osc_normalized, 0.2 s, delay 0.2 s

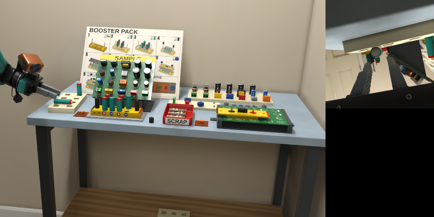R 603 -7 907, 4 -94 -34, 100 4 0, 31. Camera -696 -525 1312, 94 9 -32, 10 -99 3

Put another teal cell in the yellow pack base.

[0.000, 0.001, -0.031, 0.000, 0.000, 0.000, 0.44]
